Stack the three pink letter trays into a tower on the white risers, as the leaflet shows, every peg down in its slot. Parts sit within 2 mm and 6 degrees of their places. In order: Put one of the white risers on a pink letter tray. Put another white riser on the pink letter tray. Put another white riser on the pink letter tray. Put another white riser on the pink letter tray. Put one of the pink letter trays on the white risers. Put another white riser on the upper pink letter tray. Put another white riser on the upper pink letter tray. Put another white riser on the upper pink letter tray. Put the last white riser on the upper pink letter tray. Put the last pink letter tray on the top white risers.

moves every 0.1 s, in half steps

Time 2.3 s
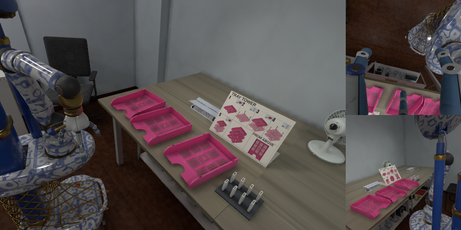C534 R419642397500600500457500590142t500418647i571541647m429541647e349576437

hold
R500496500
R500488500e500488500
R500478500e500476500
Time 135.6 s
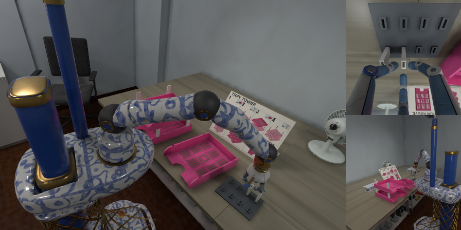C534 R610684392519597517477487596026t500479646i518510646m482511647e531577381

R500528500t500502500i498499500m502499500e505514507
R500516500t500508500i493496500m507496500
R500508500t500503500i498500500m502499500
Rt500504498i494497497m506496497
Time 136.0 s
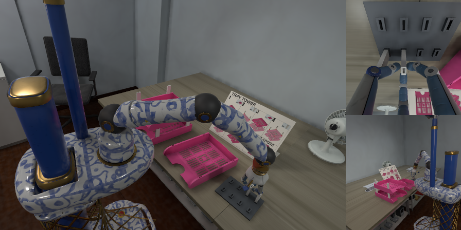C534 R610687392519597517477487596017t500484646i514508646m486508647e532579382

Rt500503500i497498500m503498500
Rm503498501
Ri498499501m502499501
Rt500499500i499499500m501500500
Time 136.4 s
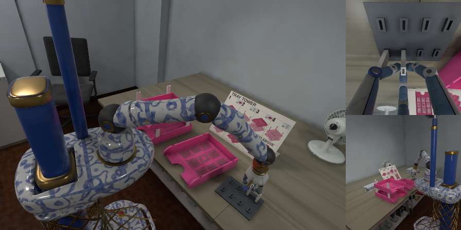C534 R610687392520597517477488596011t500486647i512507647m489506647e532579382

Rt500503498i495497497m504498497
R501496502t500506497i491494495m508495495
R501488502t500507497i492495495
R500478500t500507497i493495496
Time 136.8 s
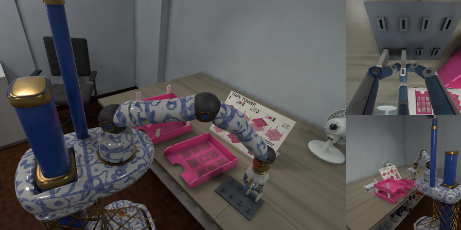C534 R610686392519597517477488596007t500487646i510506646m492505645e532578382

R500464500t500504499i496496498m502499499
R498452501t500504498
R495452509
R489456524500502500500i496496497
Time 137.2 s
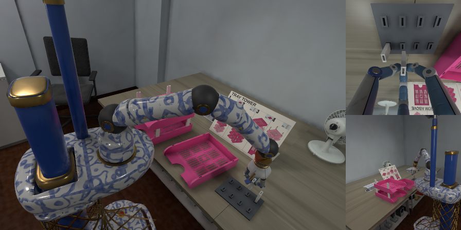C534 R610676393520597517477488597007t500487646i510507646m492505645e530573383

R475462554
R461464582
R450466603499502503500
R443468611499504503500
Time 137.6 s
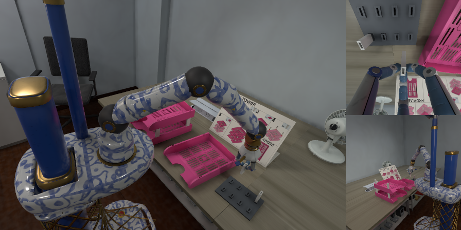C534 R601669411520597516479488597007t500487646i510507646m492505645e525562391

R439468613499504503500i495495497m503498499
R435468608t500505498i494494496m504497498
R431470603499502503500t500506498i494493496
R428470598500502504500t500507497i493493495m505497497
